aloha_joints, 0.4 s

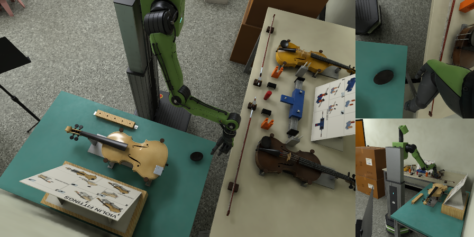R joints 22 25 69 -86 -60, 463 -475 120, -35 -76 -55, 52 33 -79, 47, tips 15 4 124, 15 89 125, 6 43 74, -10 41 66. Torso joints 864. Base. Camera 329 -915 1289, -9 44 -89, 96 26 3
[0.375, 0.439, 1.196, -1.505, -1.052, 0.49, 0.015, 0.004, 0.124, 0.015, 0.089, 0.125, 0.006, 0.043, 0.074, -0.010, 0.041, 0.066, 0.864, 0.000, 0.000, 0.000]

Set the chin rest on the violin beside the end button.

[0.296, 0.462, 1.300, -1.484, -0.720, 0.49, 0.015, 0.005, 0.124, 0.015, 0.089, 0.125, 0.007, 0.043, 0.074, -0.010, 0.041, 0.066, 0.864, 0.000, 0.000, 0.000]
